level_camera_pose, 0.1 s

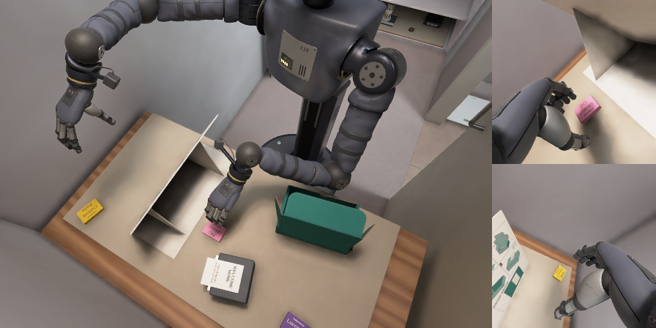R -434 581 404, -3 100 -4, -63 -5 -77, 94, tips 15 -7 124, 21 101 125, 4 101 126, -13 102 122, -27 99 105. L -135 846 291, -10 99 -10, 67 14 73, 68, tips 15 -5 125, 21 -88 125, 4 -88 125, -13 -89 122, -28 -91 109. Base. Camera 1782, -6 89 46, 100 7 0
R392645351497600496437495423094t500500500i500500500m500500500r500500500l500500500 L466712323490599490567514573068t500500500i500500500m500500500r500500500l500500500 B500500500

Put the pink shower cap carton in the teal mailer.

R392645351497600496437495423093 L461716315497600495558506581068l500499500
